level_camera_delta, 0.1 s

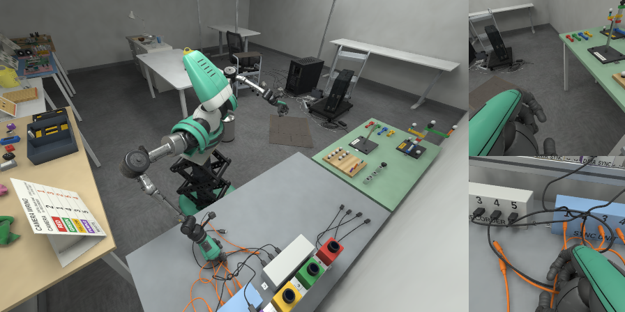R -29 933 368, 44 87 23, 46 0 -89, 8, tips 17 30 106, 18 64 108, 7 43 74, -10 40 66, -21 39 60. L 393 758 1282, 33 88 -35, -73 0 -68, 14, tips 17 -27 107, 17 -68 108, 6 -43 74, -10 -40 66, -21 -39 59. Base. Camera 1748, 2 68 74, 100 -2 0

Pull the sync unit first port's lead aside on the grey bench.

R500503500t499499500i500501500m500500500r500500500l500500500 L500500500500500500499t500500500i500500500m500500500r500500500l500500500 B500500500
